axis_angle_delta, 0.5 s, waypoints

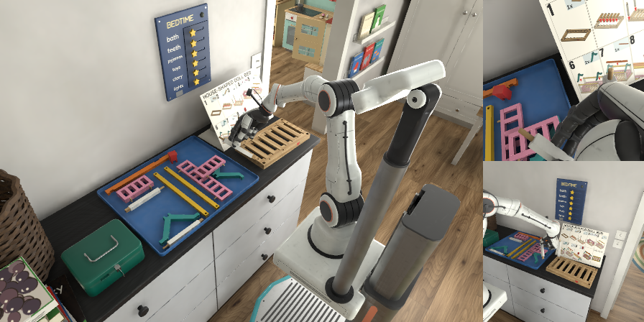R 624 -94 163, 0 74 -67, 76 -44 -48, 12, tips 21 51 176, 33 85 178, 9 84 178, -14 60 79, -31 59 72. Base. Camera -155 760 1086, 49 -57 -67, -75 -66 2

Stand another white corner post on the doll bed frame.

position: -5.7 -7.1 2.8; rotation: 0.70 -0.66 0.28 32.0; gripper: 0.0; thumb: 0.2 2.8 -1.1; index: -0.2 -1.5 -0.5; middle: -0.1 -1.4 -0.7; ring: 0.0 0.0 0.0; little: 0.1 0.0 0.0
base: 0.0 0.0 0.0
